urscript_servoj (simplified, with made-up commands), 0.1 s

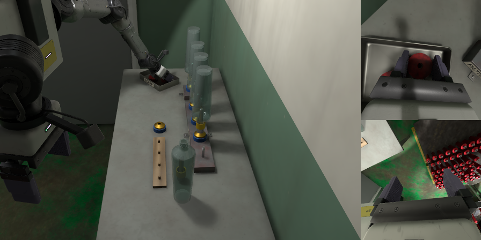R joints 5 106 9 114 111 -96 26, 363 -478 540, 0 0 -100, 0 -100 0, 94. L joints 33 74 -99 61 -22 -18 -26, 322 774 32, 48 49 -73, 72 -70 0, 51. Torso joints 417. Base. Camera 627 -823 915, -11 80 -59, 99 15 2
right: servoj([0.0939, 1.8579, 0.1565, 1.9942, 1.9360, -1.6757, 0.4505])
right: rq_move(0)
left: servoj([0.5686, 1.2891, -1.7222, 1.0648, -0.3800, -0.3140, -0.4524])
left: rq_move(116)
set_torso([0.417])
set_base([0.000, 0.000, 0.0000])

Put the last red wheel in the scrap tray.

left: servoj([0.5648, 1.2834, -1.7200, 1.0589, -0.3830, -0.3135, -0.4487])
left: rq_move(143)
set_base([0.000, 0.000, -0.0004])
